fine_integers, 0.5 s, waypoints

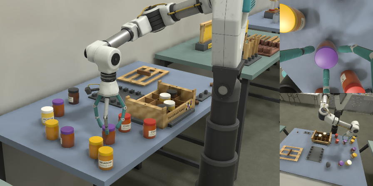R 429 95 66, 0 0 -100, 30 -95 0, 60, tips 0 -37 199, 31 18 199, -32 18 199. Base. Camera -217 1395 800, 34 -86 -37, -92 -38 3
42936,9469,6615,31030,4718,-53,6026,0,-3676,19928,3145,1827,19922,-3162,1814,19939,0,0,0

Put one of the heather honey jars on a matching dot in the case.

42942,9560,6526,31029,4723,-40,5073,0,-3176,19928,2745,1627,19922,-2762,1614,19939,0,-13,1
